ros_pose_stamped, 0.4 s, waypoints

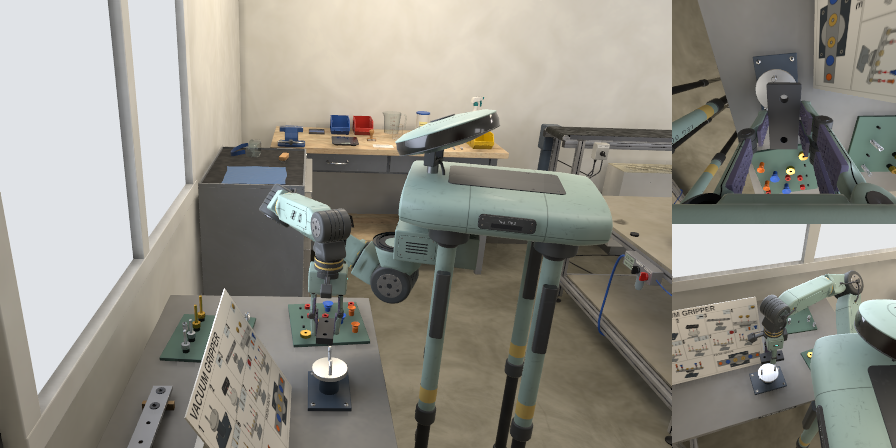R 350 274 175, 1 0 -100, 99 17 1, 37. Base. Camera 103 1377 860, 19 -91 -36, -97 -22 4
pose: {position: {x: 0.3495, y: 0.2737, z: 0.1749}, orientation: {x: 0.643, y: 0.765, z: 0.002, w: 0.006}}
gripper: {position: 0.0371}
base: {forward: 0.0000, left: 0.0000, turn_left: 0.000}

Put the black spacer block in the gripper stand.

pose: {position: {x: 0.3325, y: 0.2833, z: 0.1592}, orientation: {x: 0.611, y: 0.792, z: 0.001, w: -0.001}}
gripper: {position: 0.0278}
base: {forward: -0.0002, left: 0.0001, turn_left: 0.000}
